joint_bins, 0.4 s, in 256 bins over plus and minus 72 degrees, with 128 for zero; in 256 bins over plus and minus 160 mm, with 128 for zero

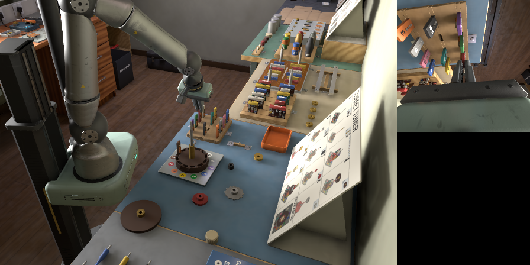R joints -20 1 3 132 28 35 111, 378 209 76, 13 35 -93, -94 34 0, 5. Torso joints 370. Base. Camera 433 -862 703, -5 82 -57, 100 5 -1

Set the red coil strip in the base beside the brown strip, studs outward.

133 113 123 120 121 155 122 0 128 128 128 128
